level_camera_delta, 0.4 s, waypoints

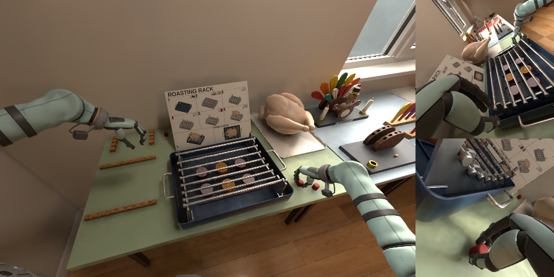R 367 609 371, 0 100 0, -49 0 87, 15, tips 14 25 105, 19 52 106, 4 53 106. L -246 375 384, 17 98 -10, -82 8 -56, 18, tips 13 -24 105, 18 -54 105, 4 -54 106. Base. Head 16 37. Camera 628, -2 68 73, 100 3 0

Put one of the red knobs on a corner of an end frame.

R500495500500500500485t500511495i499496499m500495497 L500499500500500500499t500500500i501501499m500500500 B500500500 E497502
